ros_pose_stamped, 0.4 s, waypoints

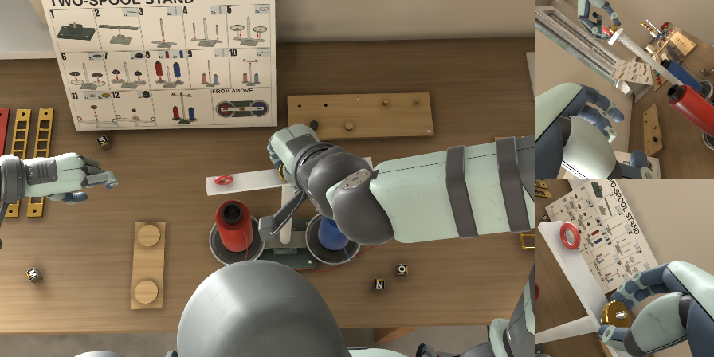R 371 1 1162, 0 0 -100, 93 37 0, 22, tips 12 22 104, 21 56 105, 5 57 105, -8 36 47. L 382 281 1072, 9 -41 -91, -19 89 -42, 23, tips 14 -14 91, 14 -64 91, 5 -36 62, -8 -34 55. Base. Camera 77 30 1935, 35 0 -94, -3 -100 -1
right_pose: {position: {x: 0.3707, y: 0.0009, z: 1.1618}, orientation: {x: -0.563, y: -0.827, z: 0.001, w: 0.001}}
right_gripper: {position: 0.0222}
right_thumb: {thumb_x: 0.0124, thumb_y: 0.0216, thumb_z: 0.1043}
right_index: {index_x: 0.0208, index_y: 0.0556, index_z: 0.1052}
right_middle: {middle_x: 0.0055, middle_y: 0.0570, middle_z: 0.1055}
right_ring: {ring_x: -0.0083, ring_y: 0.0359, ring_z: 0.0468}
left_pose: {position: {x: 0.3822, y: 0.2809, z: 1.0719}, orientation: {x: -0.101, y: 0.971, z: -0.216, w: 0.023}}
left_gripper: {position: 0.0231}
left_thumb: {thumb_x: 0.0136, thumb_y: -0.0143, thumb_z: 0.0905}
left_index: {index_x: 0.0136, index_y: -0.0639, index_z: 0.0914}
left_middle: {middle_x: 0.0052, middle_y: -0.0362, middle_z: 0.0621}
left_ring: {ring_x: -0.0082, ring_y: -0.0339, ring_z: 0.0552}
base: {forward: 0.0000, left: 0.0000, turn_left: 0.000}

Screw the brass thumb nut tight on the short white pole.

right_pose: {position: {x: 0.3711, y: 0.0014, z: 1.1620}, orientation: {x: -0.800, y: -0.600, z: 0.003, w: 0.001}}
right_gripper: {position: 0.0085}
right_thumb: {thumb_x: 0.0121, thumb_y: 0.0238, thumb_z: 0.1035}
right_index: {index_x: 0.0208, index_y: 0.0545, index_z: 0.1045}
right_middle: {middle_x: 0.0056, middle_y: 0.0558, middle_z: 0.1048}
left_pose: {position: {x: 0.3822, y: 0.2811, z: 1.0716}, orientation: {x: -0.101, y: 0.971, z: -0.216, w: 0.023}}
left_gripper: {position: 0.0236}
left_thumb: {thumb_x: 0.0135, thumb_y: -0.0144, thumb_z: 0.0905}
left_index: {index_x: 0.0132, index_y: -0.0640, index_z: 0.0918}
left_middle: {middle_x: 0.0052, middle_y: -0.0362, middle_z: 0.0622}
left_ring: {ring_x: -0.0082, ring_y: -0.0339, ring_z: 0.0553}
